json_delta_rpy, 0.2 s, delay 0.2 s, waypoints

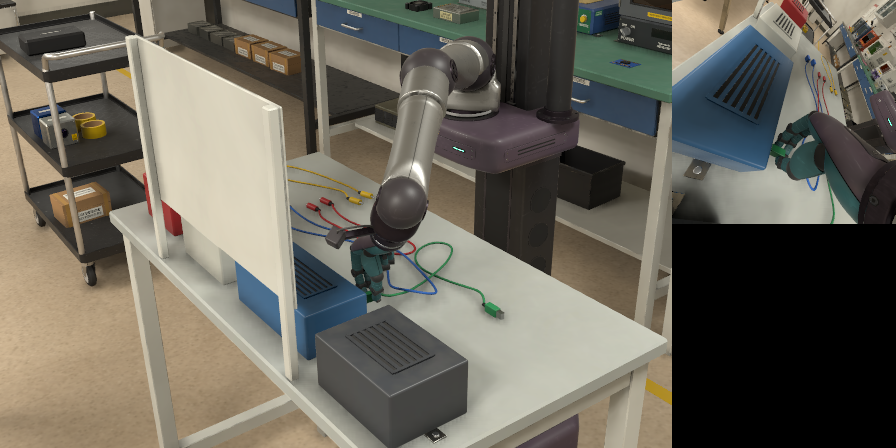R 560 338 56, -6 4 -100, -17 -99 -3, 6, tips 13 37 124, 24 58 126, 5 58 126, -10 42 56, -22 42 51. Base. Camera 1285 1390 825, -48 -76 -45, -83 55 -5

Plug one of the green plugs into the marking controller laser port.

{"arm": {"position": {"x": -8.3, "y": -1.7, "z": 0.0}, "rotation": {"roll": -0.2, "pitch": 0.7, "yaw": 0.9}, "grip": 0.00, "thumb": {"thumb_x": 4.6, "thumb_y": 21.2, "thumb_z": -8.4}, "index": {"index_x": -2.3, "index_y": -10.8, "index_z": -4.3}, "middle": {"middle_x": 0.7, "middle_y": -11.0, "middle_z": -5.3}, "ring": {"ring_x": -0.2, "ring_y": 0.2, "ring_z": -0.1}, "little": {"little_x": 0.4, "little_y": 0.0, "little_z": -0.2}}, "base": {"forward": 0.8, "left": 0.4, "turn_left": 0.0}}
